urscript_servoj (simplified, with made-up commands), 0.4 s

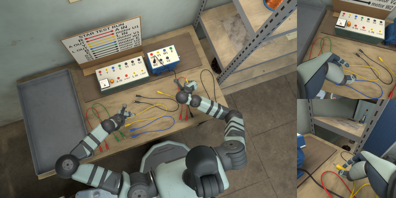R joints 32 34 128 108 4 109 -35, 518 -229 918, 53 1 -85, 1 -100 0, 2, tips 14 29 104, 13 50 105, 6 37 52, -9 36 47. L joints 121 55 52 128 47 4 40, 425 150 1012, -7 -76 -65, -57 -51 65, 17, tips 12 -19 105, 13 -60 105, 6 -37 63, -9 -34 56. Torso joints 813. Base. Camera 180 129 2268, 23 -7 -97, -32 -95 0
right: servoj([0.5609, 0.5966, 2.2354, 1.8787, 0.0732, 1.9102, -0.6032])
right: rq_move(250)
right: set_thumb([0.014, 0.029, 0.104])
right: set_index([0.013, 0.050, 0.105])
right: set_middle([0.006, 0.037, 0.052])
right: set_ring([-0.009, 0.036, 0.047])
left: servoj([2.1032, 0.9608, 0.9012, 2.2356, 0.8219, 0.0697, 0.7018])
left: rq_move(201)
left: set_thumb([0.012, -0.019, 0.105])
left: set_index([0.013, -0.060, 0.105])
left: set_middle([0.006, -0.037, 0.063])
left: set_ring([-0.009, -0.034, 0.056])
set_torso([0.813])
set_base([0.000, 0.000, 0.0000])

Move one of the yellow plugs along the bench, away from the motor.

right: servoj([0.5210, 0.6265, 2.1974, 1.7590, 0.0020, 1.8888, -0.4729])
right: rq_move(255)
right: set_thumb([0.015, 0.038, 0.102])
right: set_index([0.014, 0.042, 0.102])
right: set_middle([0.006, 0.037, 0.053])
left: rq_move(200)
left: set_index([0.013, -0.061, 0.105])
left: set_middle([0.005, -0.037, 0.063])
left: set_ring([-0.009, -0.034, 0.055])
set_base([0.000, 0.000, -0.0001])
